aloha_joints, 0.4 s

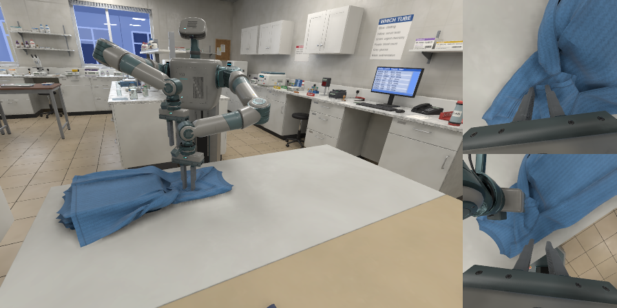R joints 106 6 -113 101 -77 67 -82, 530 58 183, 0 0 -100, -16 -99 0, 32. L joints 73 30 -90 88 -104 81 55, 640 159 28, 0 0 -100, -8 -100 0, 28. Torso joints 749. Base. Camera 1466 484 555, -91 -15 -38, -18 98 4
[1.276, 0.528, -1.575, 1.541, -1.822, 1.409, 0.955, 0.22, 1.844, 0.107, -1.965, 1.755, -1.351, 1.175, -1.430, 0.25, 0.749, 0.000, 0.000, 0.000]

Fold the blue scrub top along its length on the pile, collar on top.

[1.269, 0.524, -1.581, 1.537, -1.835, 1.402, 0.958, 0.21, 1.844, 0.107, -1.965, 1.754, -1.351, 1.176, -1.430, 0.25, 0.749, 0.000, 0.000, 0.001]
